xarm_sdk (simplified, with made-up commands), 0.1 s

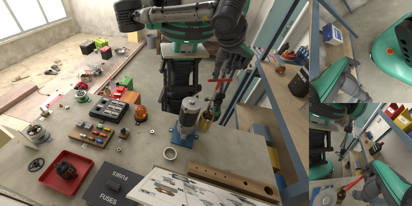R 471 2 1188, 1 2 -100, -53 85 1, 36, tips 15 11 124, 15 82 125, 6 44 74, -10 40 66, -22 39 60. L 52 312 489, -48 2 -88, -88 1 48, 96, tips 15 12 123, 21 -106 124, 4 -106 125, -13 -107 122, -28 -104 102. Base. Camera 863 -255 1447, -71 6 -70, 7 100 1
right.set_servo_cartesian([471.0, 2.0, 1188.0, 179.6, 1.0, -147.8])
right.set_gripper_position(321)
right.move_thumb(15.2, 11.4, 124.3)
right.move_index(14.8, 81.8, 125.1)
right.move_middle(6.1, 43.6, 74.1)
right.move_ring(-10.1, 40.2, 66.1)
right.move_little(-21.6, 39.1, 59.6)
left.set_servo_cartesian([52.1, 311.9, 489.3, 151.6, 0.5, -90.8])
left.set_gripper_position(850)
left.move_thumb(15.0, 12.0, 123.1)
left.move_index(21.1, -105.7, 124.2)
left.move_middle(4.0, -106.2, 125.3)
left.move_ring(-12.5, -106.9, 121.6)
left.move_little(-28.2, -104.4, 102.2)
base.move(0.0, 0.0, 0.0)

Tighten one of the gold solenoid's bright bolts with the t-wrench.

right.set_servo_cartesian([470.8, 1.9, 1180.1, 179.9, 0.9, -144.8])
right.set_gripper_position(325)
right.move_thumb(15.2, 11.0, 124.4)
right.move_index(14.8, 82.0, 125.1)
right.move_middle(6.4, 43.7, 73.9)
right.move_ring(-10.2, 40.3, 66.2)
right.move_little(-21.4, 39.1, 59.6)
left.set_servo_cartesian([51.7, 311.7, 489.2, 151.6, 0.5, -90.8])
